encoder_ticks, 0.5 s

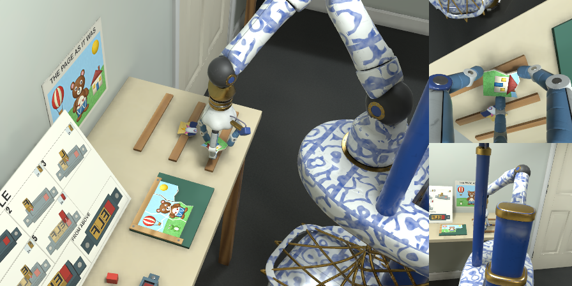R joints 9 41 55 116 -46 48 18, 398 231 55, 0 0 -100, 57 82 0, 58, tips 0 -38 146, 33 18 146, -31 18 147. Torso joints 502. Camera -217 1093 1164, 41 -56 -72, -78 -63 5
2154,2513,2676,3369,1523,2593,2248,58,0,-38,146,33,18,146,-31,18,147,502

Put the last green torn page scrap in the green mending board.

1863,2525,2534,3247,1620,2585,2831,43,0,-36,146,30,17,146,-28,16,146,503
